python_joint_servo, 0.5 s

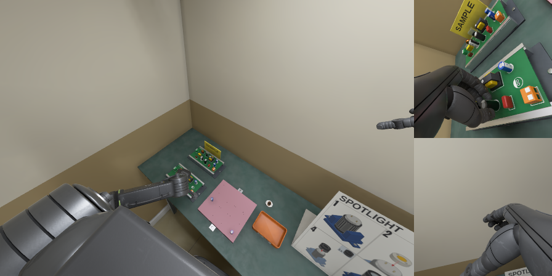R joints 142 62 -113 134 -110 68 -45, 480 -162 582, 46 57 -68, 77 -64 -1, 81, tips 13 -10 103, 18 89 104, 3 90 105, -11 90 102, -24 88 86. L joints -7 45 -33 109 -9 -68 55, 384 324 53, -7 32 -94, -98 -20 1, 10, tips 12 -26 104, 20 -50 105, 5 -49 105, -9 -36 47, -18 -35 43. Torso joints 906. Base. Camera 122 39 757, 60 34 -72, 49 -87 0
right.servo_j([2.477, 1.078, -1.978, 2.340, -1.927, 1.187, -0.791])
right.gripper.move(0.081)
right.move_thumb(0.013, -0.010, 0.103)
right.move_index(0.018, 0.089, 0.104)
right.move_middle(0.003, 0.090, 0.105)
right.move_ring(-0.011, 0.090, 0.102)
right.move_little(-0.024, 0.088, 0.086)
left.servo_j([-0.117, 0.788, -0.579, 1.895, -0.164, -1.195, 0.967])
left.gripper.move(0.010)
left.move_thumb(0.012, -0.026, 0.104)
left.move_index(0.020, -0.050, 0.105)
left.move_middle(0.005, -0.049, 0.105)
left.move_ring(-0.009, -0.036, 0.047)
left.move_little(-0.018, -0.035, 0.043)
torso.move(0.906)
base.move(0.000, 0.000, 0.000)

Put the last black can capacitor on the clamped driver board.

left.gripper.move(0.018)
left.move_thumb(0.012, -0.024, 0.104)
left.move_index(0.020, -0.053, 0.105)
left.move_middle(0.005, -0.052, 0.105)
left.move_ring(-0.009, -0.036, 0.046)
left.move_little(-0.018, -0.034, 0.044)
